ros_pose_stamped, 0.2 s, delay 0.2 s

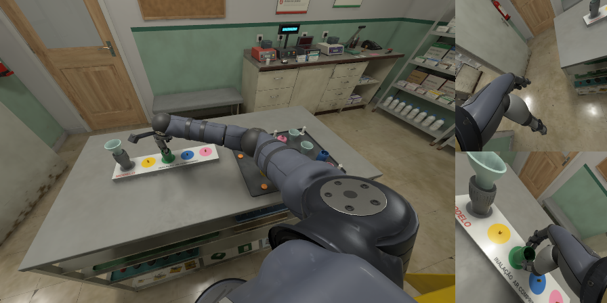R 694 -176 86, 0 -1 -100, 100 -9 0, 31, tips 16 22 125, 24 67 126, 6 69 125, -10 43 56, -22 42 51. L 349 505 295, 0 0 -100, -100 0 0, 96, tips 15 12 123, 21 -106 124, 4 -106 125, -13 -107 122, -28 -104 102. Base. Head -41 45. Camera 112 -53 591, 54 -46 -70, -65 -76 0
right_pose: {position: {x: 0.6936, y: -0.1755, z: 0.0858}, orientation: {x: 0.738, y: 0.674, z: -0.004, w: 0.005}}
right_gripper: {position: 0.0314}
right_thumb: {thumb_x: 0.0160, thumb_y: 0.0215, thumb_z: 0.1246}
right_index: {index_x: 0.0240, index_y: 0.0673, index_z: 0.1256}
right_middle: {middle_x: 0.0064, middle_y: 0.0686, middle_z: 0.1255}
right_ring: {ring_x: -0.0097, ring_y: 0.0429, ring_z: 0.0560}
right_little: {little_x: -0.0220, little_y: 0.0422, little_z: 0.0508}
left_pose: {position: {x: 0.3493, y: 0.5055, z: 0.2951}, orientation: {x: 0.707, y: -0.707, z: 0.000, w: 0.000}}
left_gripper: {position: 0.0960}
left_thumb: {thumb_x: 0.0150, thumb_y: 0.0120, thumb_z: 0.1231}
left_index: {index_x: 0.0211, index_y: -0.1057, index_z: 0.1242}
left_middle: {middle_x: 0.0040, middle_y: -0.1062, middle_z: 0.1253}
left_ring: {ring_x: -0.0126, ring_y: -0.1069, ring_z: 0.1215}
left_little: {little_x: -0.0282, little_y: -0.1044, little_z: 0.1022}
base: {forward: 0.0000, left: 0.0000, turn_left: 0.000}
head: {pan: -0.708, tilt: 0.781}

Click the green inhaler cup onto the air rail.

right_pose: {position: {x: 0.6937, y: -0.1753, z: 0.0660}, orientation: {x: 0.738, y: 0.674, z: -0.004, w: 0.005}}
right_gripper: {position: 0.0150}
right_thumb: {thumb_x: 0.0198, thumb_y: 0.0596, thumb_z: 0.1103}
right_index: {index_x: 0.0210, index_y: 0.0492, index_z: 0.1195}
right_middle: {middle_x: 0.0058, middle_y: 0.0485, middle_z: 0.1173}
right_ring: {ring_x: -0.0107, ring_y: 0.0429, ring_z: 0.0561}
right_little: {little_x: -0.0210, little_y: 0.0412, little_z: 0.0518}
left_pose: {position: {x: 0.3494, y: 0.5055, z: 0.2951}, orientation: {x: 0.707, y: -0.707, z: 0.000, w: 0.000}}
